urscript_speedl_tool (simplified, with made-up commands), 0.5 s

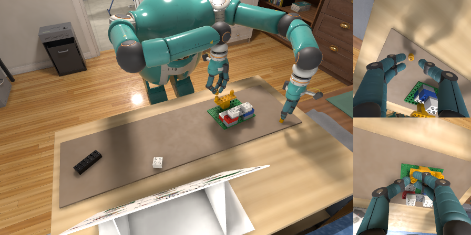R 136 538 704, 3 100 2, 78 -4 62, 5, tips 0 -12 145, 12 9 146, -12 10 146. L 398 595 612, 0 100 0, -63 0 -78, 26, tips 0 22 145, 12 -21 146, -12 -21 147. Base. Camera 1436, -3 70 71, 100 5 0

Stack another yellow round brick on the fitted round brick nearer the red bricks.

right: speedl(in_tool([-0.001, 0.002, 0.009, 0.00, 0.00, 0.00]), a=5)
right: rq_move(255)
right: set_thumb([0.000, 0.000, 0.000])
right: set_index([0.000, 0.000, 0.000])
right: set_middle([0.000, 0.000, 0.000])
left: speedl(in_tool([0.000, 0.000, 0.000, 0.00, 0.00, 0.00]), a=5)
left: rq_move(203)
left: set_thumb([0.000, 0.000, 0.000])
left: set_index([0.000, 0.000, 0.000])
left: set_middle([0.000, 0.000, 0.000])
set_base([0.000, 0.000, 0.000])
